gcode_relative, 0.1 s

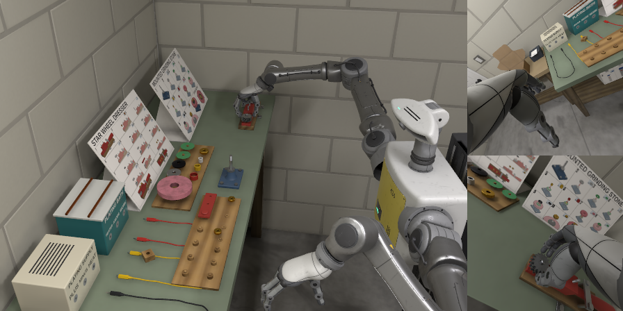R 520 -768 70, 1 1 -100, 98 -18 1, 47, tips 13 19 134, 26 82 136, 7 81 136, -11 46 60. L 461 401 202, 0 0 -100, -100 0 0, 104, tips 9 10 133, 25 -112 135, 7 -113 135, -11 -113 131. Base. Camera 610 1180 1083, -1 -85 -53, -100 2 0

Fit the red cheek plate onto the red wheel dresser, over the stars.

T1 G91 G1 X0.0 Y0.0 Z0.0 A0.0 B0.0 C0.0 S54.3
T1 M100 (ring) 0.0 -1.0 2.1
